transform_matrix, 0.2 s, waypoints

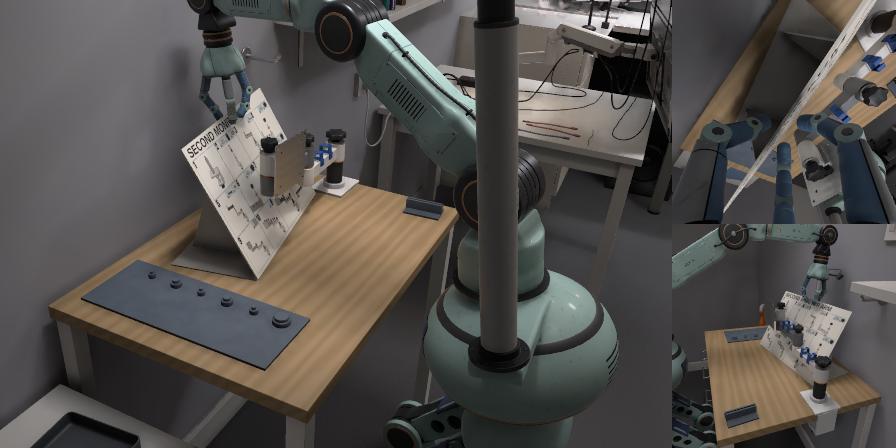R 579 -114 1044, -14 -3 -99, -97 -21 14, 34, tips 0 -25 147, 22 13 146, -21 12 146. Base. Camera -214 1012 1529, 37 -79 -48, -89 -45 5
matrix: 0.210 -0.968 -0.138 0.579 -0.978 -0.208 -0.028 -0.114 -0.002 0.140 -0.990 1.044; gripper: 0.034; thumb: 0.000 -0.025 0.147; index: 0.022 0.013 0.146; middle: -0.021 0.012 0.146
base: 0.000 0.000 0.000

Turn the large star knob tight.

matrix: 0.210 -0.968 -0.136 0.578 -0.978 -0.208 -0.028 -0.115 -0.002 0.139 -0.990 1.037; gripper: 0.035; thumb: 0.000 -0.025 0.146
